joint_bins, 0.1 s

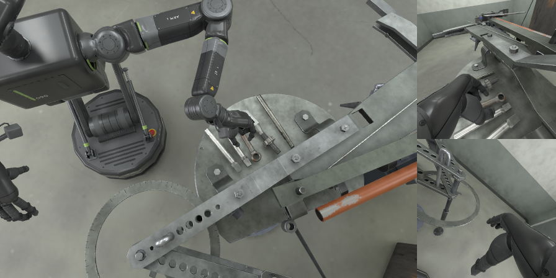R joints 133 34 -84 121 -90 95 -93, 410 -71 272, 0 0 -100, 100 0 0, 96, tips 15 -12 123, 21 106 124, 4 106 125, -13 107 122, -28 104 102. L joints 70 95 -62 125 46 -92 139, 418 533 104, 48 6 -88, 14 -99 1, 17, tips 15 -25 124, 16 -69 125, 6 -44 74, -10 -40 67, -22 -39 60. Torso joints 178. Camera 609 341 996, -25 9 -96, 31 95 1

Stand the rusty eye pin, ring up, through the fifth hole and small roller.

128 128 128 128 128 128 128 255 128 128 128 128 128 128 128 128 128 128 128 128 128 128 128 124 124 125 119 124 134 128 44 128 128 128 128 128 128 128 128 128 128 128 128 128 128 128 128
